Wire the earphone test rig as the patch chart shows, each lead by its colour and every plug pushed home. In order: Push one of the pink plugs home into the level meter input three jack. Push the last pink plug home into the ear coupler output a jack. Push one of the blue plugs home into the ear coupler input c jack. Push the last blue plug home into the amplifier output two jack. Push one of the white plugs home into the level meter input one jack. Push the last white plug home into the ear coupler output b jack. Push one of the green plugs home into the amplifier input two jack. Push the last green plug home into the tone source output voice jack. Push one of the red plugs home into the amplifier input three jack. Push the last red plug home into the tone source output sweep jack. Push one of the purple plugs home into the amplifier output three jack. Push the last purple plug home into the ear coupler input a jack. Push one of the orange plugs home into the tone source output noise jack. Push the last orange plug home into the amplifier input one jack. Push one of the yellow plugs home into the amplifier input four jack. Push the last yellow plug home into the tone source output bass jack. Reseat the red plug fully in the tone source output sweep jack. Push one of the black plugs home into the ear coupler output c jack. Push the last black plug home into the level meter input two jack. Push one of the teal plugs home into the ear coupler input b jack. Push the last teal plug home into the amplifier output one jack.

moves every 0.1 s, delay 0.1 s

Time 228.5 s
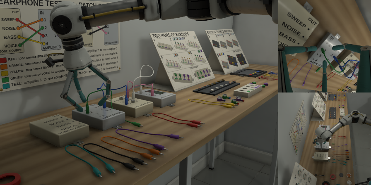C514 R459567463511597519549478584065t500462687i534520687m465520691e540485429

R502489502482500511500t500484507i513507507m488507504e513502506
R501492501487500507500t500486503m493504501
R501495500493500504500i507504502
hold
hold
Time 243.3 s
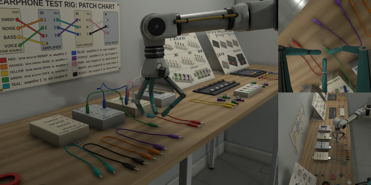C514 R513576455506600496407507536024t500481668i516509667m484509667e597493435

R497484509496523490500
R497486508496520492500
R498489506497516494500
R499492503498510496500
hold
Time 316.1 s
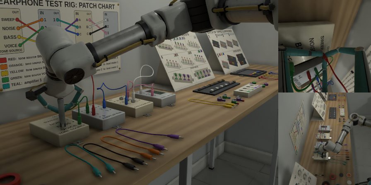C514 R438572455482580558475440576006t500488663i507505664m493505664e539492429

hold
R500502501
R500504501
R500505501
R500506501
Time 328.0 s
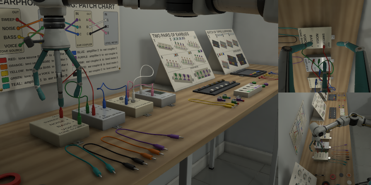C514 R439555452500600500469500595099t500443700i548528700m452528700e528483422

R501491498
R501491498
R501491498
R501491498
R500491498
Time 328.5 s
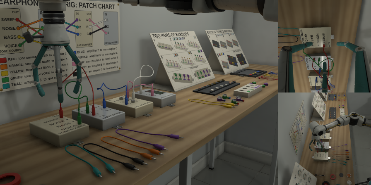C514 R439552452500600500469500595099t500443700i548528700m452528700e528482422

R500491498
R500491499
R500491499
R501492499
R501494498
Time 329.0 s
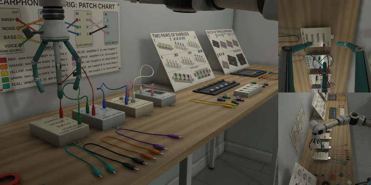C514 R439549452500600500469500595099t500443700i548528700m452528700e527481422

hold
hold
hold
R500493498t500503500i497498500m503498500
R501487498t500509500i492495500m508495500
R501475498t500512500i490494500m510494500
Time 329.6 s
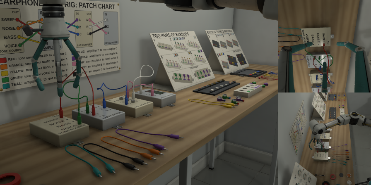C514 R439547452500600500469500595095t500445700i547527700m454527699e527480422

R503466498500499500500t500512496i490494495m510494493e496483494
R510460497500497499500t500512482i490494482m510494481
R520459495499494499500t500512472i490494472m510494471
R536466493498490498500t500511475i491495475m509495477
R549475491497486497500t500511486i492495486m509495488
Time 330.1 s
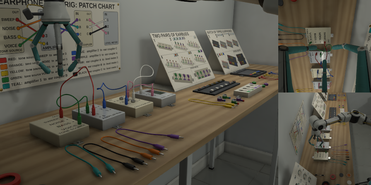C514 R441536451500600500467500594054t500466681i529517681m471516680e529474421

R562484490496483496500t500511496i491495496m509495497
R569490488495480496500t500506499i495497499m505497499e561498524
R573493487495479495500t500505500i495497500m505497500
R574495486495478495500t500502499i498498499m503498499
R573497486495479495500t500508496i491495495m509495495
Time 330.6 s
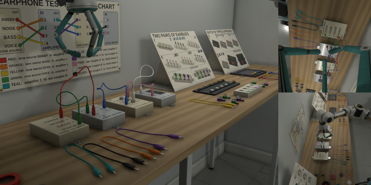C514 R464529448505600496447506584028t500480668i518511668m482510668e550471430

R571501486494479495500t500502499i498499499m502499499
R566509487495481495500t500506497i493496497m506496497
R560519488495482496500t500497503i503502503m496502503
R552532489496485496500e544519505
R546543491496487497500e542519503
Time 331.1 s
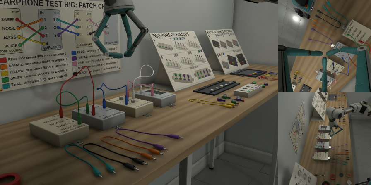C514 R492531443512599493426513566013t500486665i511506665m489506665e573475435

R541551491497488497500e536522502
R539555492497489497500e533524501
R538557492497489497500e531525500
R537556492498489498500
R534552492498490498500
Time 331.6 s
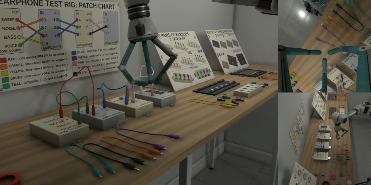C514 R511553440518598491416520551022t500482668i515509667m485508667e591485436

R530546493498491499500
R523536494499493499500
R516525495499495499500
R510514497
hold
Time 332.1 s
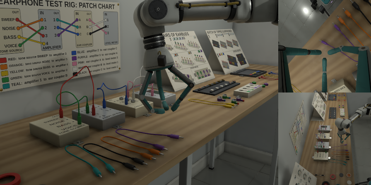C514 R520568438520598491412522542022t500482668i515509667m485508667e597490435

hold
hold
hold
R501502497
R502505495500499500500
R503511491500498500500
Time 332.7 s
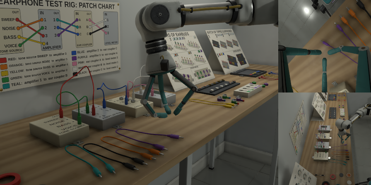C514 R522570438521597491411523540022t500482668i515509667m485508667e598491435

R504517487
R505522485500497500500
R506525484500497500500
R505525486500497501500
R504522489
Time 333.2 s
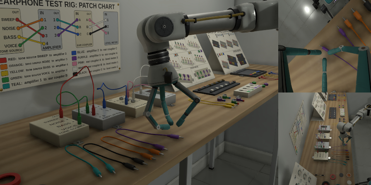C514 R523578433521597491410523537022t500482668i515509667m485508667e599494435

R502518493
R501513496e499502500
R500509497
R500505498
Rt500501500
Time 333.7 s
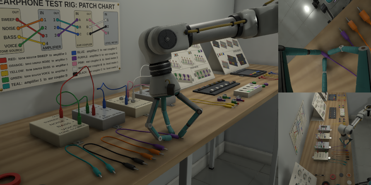C514 R524584431520598492410522536023t500481667i515509667m485508667e600495435

hold
R500503499t500502500
hold
hold
Rt500500501i497498500m503499500
Rt500500501i496498500m504498500
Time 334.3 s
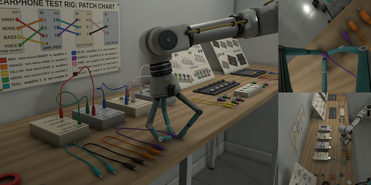C514 R524584431520598492409522536023t500481667i515509667m485508667e600495435

hold
Ri496498501m504498501
Ri496498501m504498501
Ri500500501m504498501
Rt500503498i498499498m502499498
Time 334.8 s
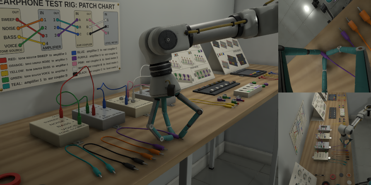C514 R524584431520598492409522536016t500480668i510506667m490505668e600495435

Rt500507496i494497496m505498496
Rt500510495i490495494m508496494
hold
Rt500507498
Rm508495496
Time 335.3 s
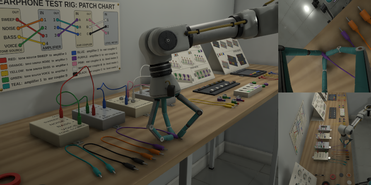C514 R524585431520598492409522536012t500483665i509505665m491505665e600495435

hold
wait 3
R500500499t500507498i490494495m510495495
R500497499t500508497i489493494m511494494
R500491499
R501484498
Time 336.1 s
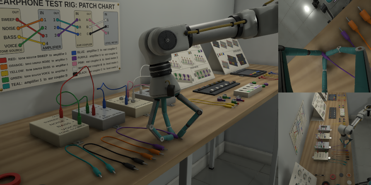C514 R524585431520598491409522536012t500483665i509505666m491505666e599495435

R502472496501502500500
R503461493501505500500
R504448491501508501500
R505440489501510501500
R507434487501511501500e515480495
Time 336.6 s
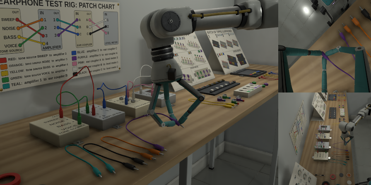C514 R525572429519598491411521541010t500485665i509504666m492504665e602493434

R507431486501512500500i488495493m511496493
R508429486501512500500
R508428486501513500500
R508428485501513500500
R508428485501513501500
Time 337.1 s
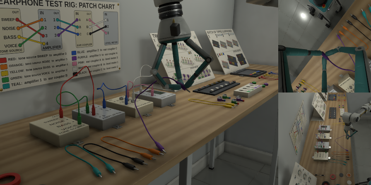C514 R528545425516598490419519556010t500485665i509504665m492504665e607485432

R508429487501513501500
R508432489501514501500e504479495
R509438496501515500500e504479495
R510445502501516500500e506476493
R512452511502517501500e512475490
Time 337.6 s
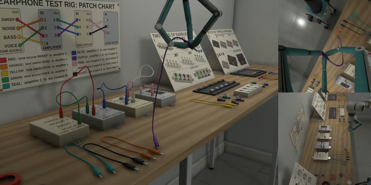C514 R530519421512599490431516570010t500485665i509504665m492504665e608477431

R513459517502518501500e516475488
R514465524502519501500t500505498i488496493m512497494e517477487
R514470528502519501500e515480488
R513476532503519501500e515485489
R513481534503519502500e514491491
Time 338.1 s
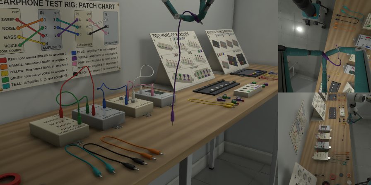C514 R535504430508599489450514586010t500485665i509505665m492504665e613467426

R513488535503518502500e512496493
R512493535502517501500e509500496
R511496533502515501500e506502498
R510497530502513501500e505504499
R508498525502511501500
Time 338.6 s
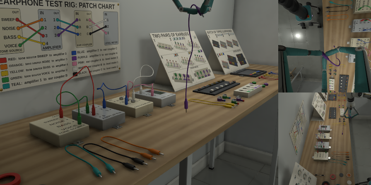C514 R540501445503599490473511596010t500485665i509505665m492504665e617464424

R507499521502509500500
R505499515502507500500
R504499510502505500500i487496493
R502498505
R501498502
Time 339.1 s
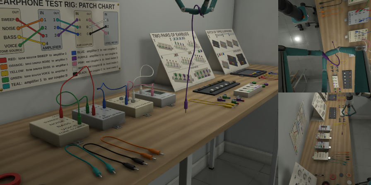C514 R542501451502600491482509598010t500485665i509505665m492504665e617465424

hold
hold
hold
hold
hold
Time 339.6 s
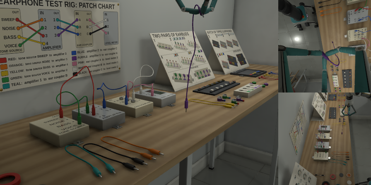C514 R542501452502600492482508598010t500485665i509505665m492504665e617465424

hold
hold
Rt500504499i486496492m513497493
hold
R501499499
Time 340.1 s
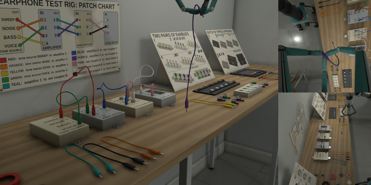C514 R542501452502600492482508598010t500485666i508505665m492504665e617465424

R502501500
R504505502
R504510504502501501500
R504517505504501501500
R502525505506501502500
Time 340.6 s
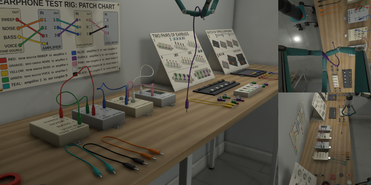C514 R543503453502600493483507598010t500485666i508505665m492504665e618466424

R499532503508500502500
R493537502510500502500
R488540501512500502500
R480541502514500502500
R474541503514500503500m513498493
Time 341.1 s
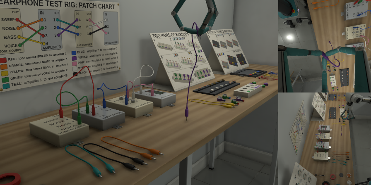C514 R541516456499600505483495598010t500485666i508505665m492504665e622474424

R466541504515500503500
R460541506515500503500i486496491
R455542507516499503500
R454542508516499504500
R452541508516499504500i487496492
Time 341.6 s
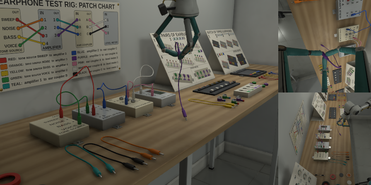C514 R526533460497597524484475596009t500485666i508505665m492505665e619477426

R452540508515500504500
R449537508514500504500
R447533508513500504500i486496492
R444528509512499503500
R442524509511499503500m514497493
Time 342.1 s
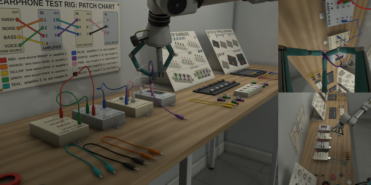C514 R507548466493590542485457589010t500485666i508505665m492505665e605475431

R440522510510499503500
R441521510510500503500
R445521510509500502500
R450522510508500502500
R460524510506499502500
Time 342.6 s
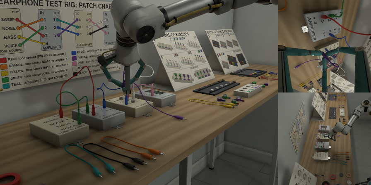C514 R484557471491584554486446583009t500485666i508505665m492504665e582475435

R470524509505499502500
R483522507t500503499i486497493
R491519505
R497514502t500509495i488493494m512493494e497515502
R499509501e500515502
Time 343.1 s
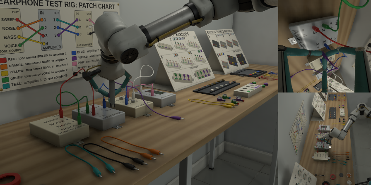C514 R474566475490581558486441580009t500485666i508505665m492504665e569480436

hold
hold
hold
R501499498
hold
hold
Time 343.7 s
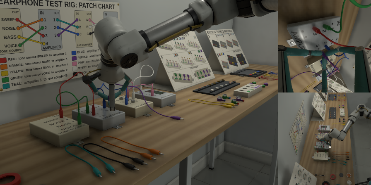C514 R474568475489581558486441580009t500485666i509504665m492503665e570483436

hold
R500500499501500498500
R500502500501500497500
R500504500502500496500
R500506500
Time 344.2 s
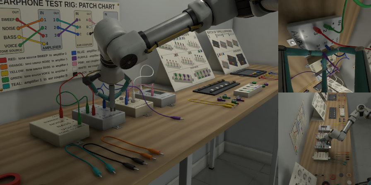C514 R474568475491581558485441579009t500485666i509504665m492503665e569483436

R500506498
R500506497501501499500
R501505496
R501505495
R501506496
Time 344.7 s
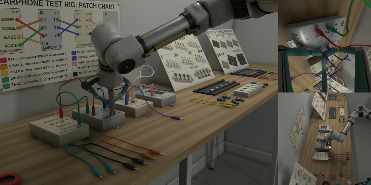C514 R474571475493580560485440579009t500486666i508505665m492504665e567484436

R501508496
R501508497
R501507498
hold
hold
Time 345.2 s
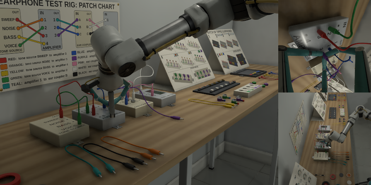C514 R474572474493580560485440578007t500488665i508505665m492504665e566485436

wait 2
R500502499
R500501499
R499500498
R498500498
R497501498
hold
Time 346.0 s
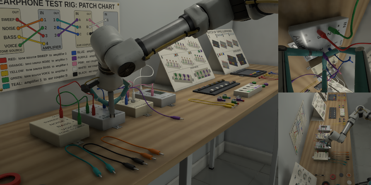C514 R474572475493580559485440579007t500487665i508505665m492504665e566485436

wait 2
R499501498
R500501498
R501502498
R501503498
R502504498
hold
R501504499
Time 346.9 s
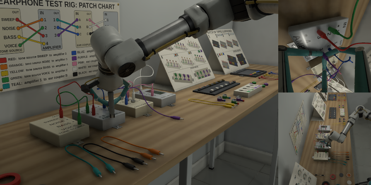C514 R474573474493580560485440579007t500488665i508505665m492504665e566485436

R501504499
hold
hold
R500499499
hold
hold
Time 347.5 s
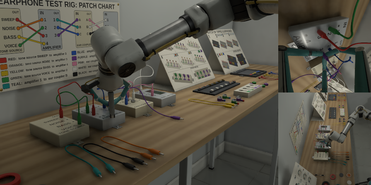C514 R474573474493580560485440579007t500488664i508505665m492504665e566485436

hold
R500499499
hold
hold
hold
R500499499
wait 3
Rt500508496i488493494
R501501499t500505497i492495496m508497496
R501503498t500500501i501500500m500501500
R501504498t500496502i507504502m493505502
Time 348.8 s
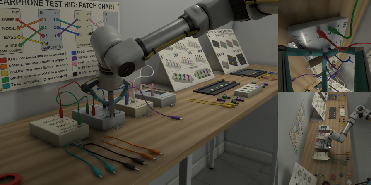C514 R474572475493580560484440579008t500487665i508505665m492503665e566485436

Rt500495503i508504502m492506503
Rt500494503i507504502m493505503
Rt500493504i503501501m497502501
Rt500492504m500500499
Rt500491504m501499499
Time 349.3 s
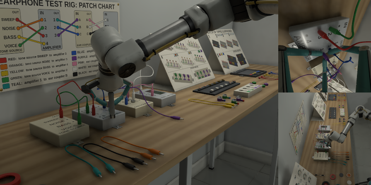C514 R474573474493580559484440579021t500486665i516509667m484510668e566486436

Rt500491504i500501500
R501501499t500490505
R501500499t500490505
R501499499t500489505
R501498498497500499500i499502501
R501496497493500499500t500490505
